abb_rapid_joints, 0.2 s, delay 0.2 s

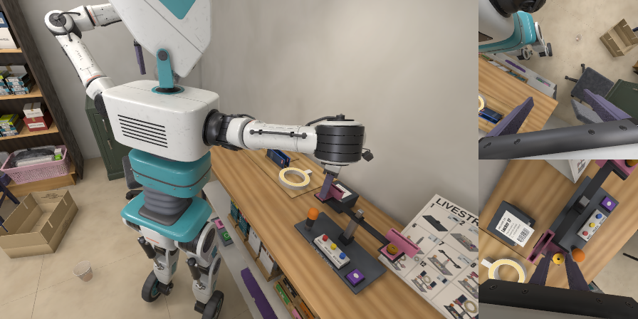R joints 52 123 -69 114 -76 71 95, 217 -566 174, 1 0 -100, -98 20 -1, 35. L joints -11 135 45 100 -40 104 -141, 339 281 472, 0 0 -100, 0 100 0, 128. Torso joints 400. Base. Camera -492 -454 720, 78 27 -56, 37 -93 6
T_ROB_R: MoveAbsJ [52.2,122.9,-69.1,114.4,-76.4,71.1,94.6], vmax, fine, tool0;
T_ROB_R: g_MoveTo 35.4;
T_ROB_L: MoveAbsJ [-10.9,134.6,45.0,99.8,-40.3,103.8,-141.1], vmax, fine, tool0;
T_ROB_L: g_MoveTo 128.0;
Set_torso [399.6];
Set_base [0.0,0.0,0.0];

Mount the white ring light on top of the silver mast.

T_ROB_R: MoveAbsJ [56.1,122.1,-70.9,114.1,-77.8,73.5,45.5], vmax, fine, tool0;
